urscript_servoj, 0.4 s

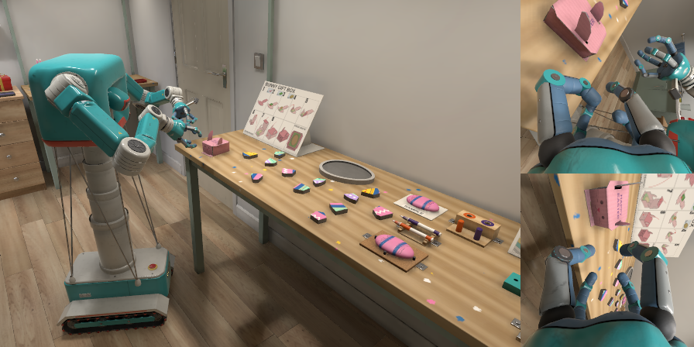R joints 45 42 -63 134 11 -74 107, 424 -70 114, 70 41 -58, 71 -40 58, 50, tips 0 -31 123, 32 0 123, 0 32 123, -32 0 123. L joints 16 48 -26 129 -110 52 -3, 385 126 114, 32 -79 -52, 44 -36 82, 23, tips 0 7 126, 19 0 91, 0 -30 122, -19 0 90. Torso joints 434. Base. Camera 514 -1501 615, 12 90 -42, 99 -13 1
servoj([0.7786, 0.7378, -1.0928, 2.3396, 0.1975, -1.2904, 1.8673]) # right
rq_move(154) # right
set_thumb([0.000, -0.031, 0.123]) # right
set_index([0.032, 0.000, 0.123]) # right
set_middle([0.000, 0.032, 0.123]) # right
set_ring([-0.032, 0.000, 0.123]) # right
servoj([0.2811, 0.8419, -0.4544, 2.2516, -1.9135, 0.9096, -0.0546]) # left
rq_move(209) # left
set_thumb([0.000, 0.007, 0.126]) # left
set_index([0.019, 0.000, 0.091]) # left
set_middle([0.000, -0.030, 0.122]) # left
set_ring([-0.019, 0.000, 0.090]) # left
set_torso([0.434])
set_base([0.000, 0.000, 0.0000])

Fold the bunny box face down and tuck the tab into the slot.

servoj([0.7784, 0.7355, -1.0939, 2.3376, 0.1946, -1.2915, 1.8678]) # right
set_thumb([0.000, -0.032, 0.123]) # right
servoj([0.2461, 0.8922, -0.4038, 2.3439, -1.8948, 0.9263, -0.0041]) # left
set_thumb([0.000, 0.005, 0.126]) # left
set_ring([-0.020, 0.000, 0.091]) # left
set_base([0.000, 0.000, 0.0001])
